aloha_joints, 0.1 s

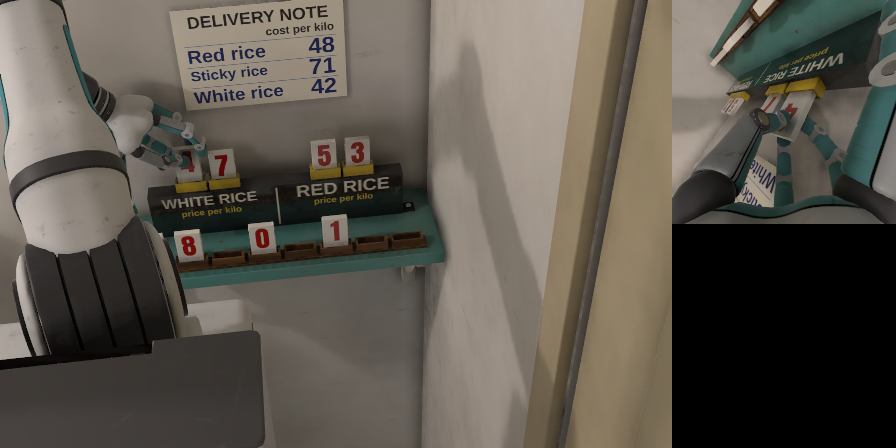R joints -16 53 84 128 -58 -131, 687 3 149, 15 -65 -74, 99 7 14, 18, tips 0 -2 145, 111 -36 130, 14 19 148, -15 20 149, -37 -12 146. Torso joints 860. Camera -471 -157 898, 79 -5 -62, -10 -99 -5
[-0.275, 0.930, 1.464, 2.238, -1.021, -2.282, 0.11, 0.000, -0.002, 0.145, 0.111, -0.036, 0.130, 0.014, 0.019, 0.148, -0.015, 0.020, 0.149, -0.037, -0.012, 0.146, 0.860]

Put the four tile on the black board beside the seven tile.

[-0.274, 0.947, 1.458, 2.231, -1.013, -2.272, 0.02, 0.000, 0.003, 0.141, 0.111, -0.036, 0.130, 0.011, 0.013, 0.145, -0.012, 0.014, 0.147, -0.037, -0.012, 0.146, 0.860]
